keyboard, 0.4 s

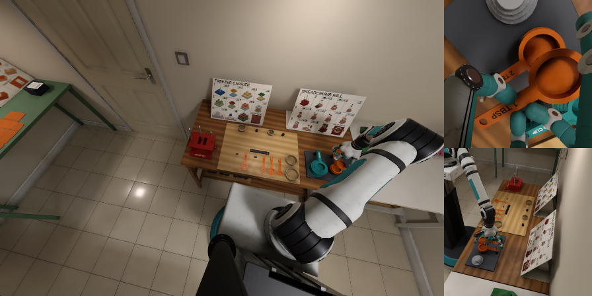R 736 850 385, 6 100 -1, -98 6 18, 16, tips 0 -16 132, 93 -30 143, 9 13 132, -9 13 132, -93 -31 143. Base. Camera 964, 0 88 47, 100 0 0

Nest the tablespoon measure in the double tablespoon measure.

> d12 f11 s1 x15
